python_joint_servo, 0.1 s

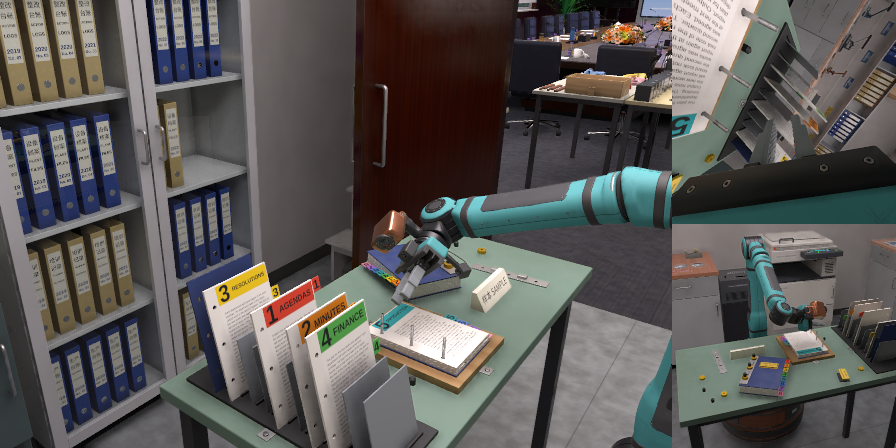R joints -13 -10 121 67 90 -64, 446 297 144, -34 87 -36, -71 2 70, 22. Base. Camera -248 1011 695, 72 -58 -38, -62 -78 0
arm.servo_j([-0.220, -0.172, 2.114, 1.171, 1.569, -1.114])
arm.gripper.move(0.022)
base.move(0.000, 0.000, 0.000)

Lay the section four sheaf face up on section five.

arm.servo_j([-0.305, -0.202, 2.133, 1.255, 1.485, -1.299])
